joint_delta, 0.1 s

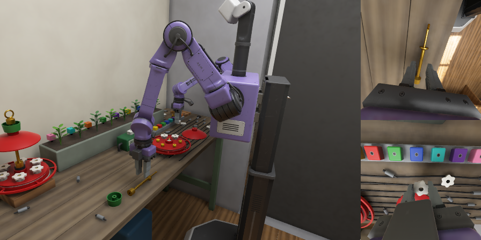R joints 133 66 26 121 -67 -73 65, 415 -319 864, 1 0 -100, 0 -100 0, 36. L joints 149 10 -14 132 1 -17 69, 354 331 861, 0 0 -100, -98 20 0, 28. Torso joints 741. Base. Camera -5 1071 1381, 26 -91 -33, -95 -30 5

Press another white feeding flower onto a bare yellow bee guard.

R515442522562521508567490 L499500500499500500500500 B500500500
